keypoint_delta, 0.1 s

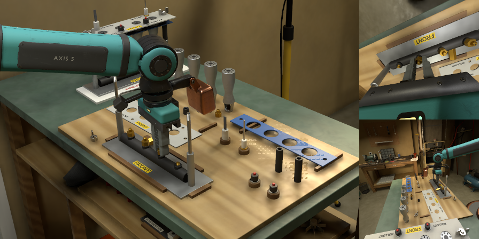R -75 687 1112, 0 100 0, -53 0 85, 17. Camera 1608, -2 48 87, 100 5 0

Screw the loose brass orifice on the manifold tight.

R500500500519500501479500500
